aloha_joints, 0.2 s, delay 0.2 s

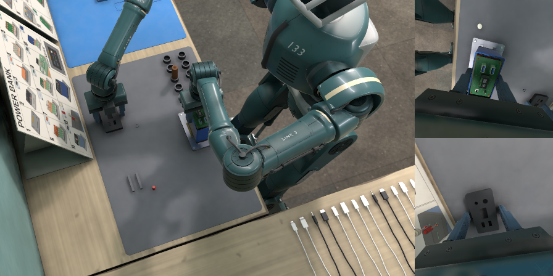R joints 92 15 -119 61 -74 68 -47, 571 -121 18, -1 -1 -100, -100 1 1, 65. L joints 91 16 -100 114 -93 80 8, 333 -2 78, 1 0 -100, 100 0 1, 51. Torso joints 412. Base. Camera 662 723 1432, -21 -42 -88, -93 35 6
[1.595, 0.274, -1.753, 1.984, -1.627, 1.399, 0.138, 0.46, 1.612, 0.263, -2.068, 1.070, -1.285, 1.179, -0.823, 0.59, 0.412, 0.000, 0.000, 0.000]

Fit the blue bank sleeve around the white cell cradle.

[1.596, 0.274, -1.752, 1.984, -1.625, 1.400, 0.138, 0.56, 1.610, 0.262, -2.068, 1.067, -1.285, 1.179, -0.824, 0.38, 0.412, 0.000, 0.000, 0.000]
